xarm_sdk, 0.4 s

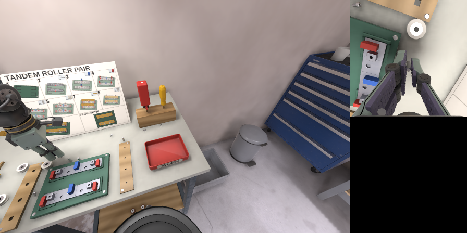R 624 316 60, 1 1 -100, 95 31 2, 7. Base. Head -18 43. Camera 235 -26 487, 70 -23 -68, -31 -95 0
arm.set_servo_cartesian([623.6, 315.7, 59.7, 179.1, -0.4, 108.3])
arm.set_gripper_position(48)
base.move(0.0, 0.0, 0.0)
head.move(-17.9, 42.5)

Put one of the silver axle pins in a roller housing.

arm.set_servo_cartesian([561.1, 284.0, 62.8, 179.7, -0.3, 91.0])
arm.set_gripper_position(2)
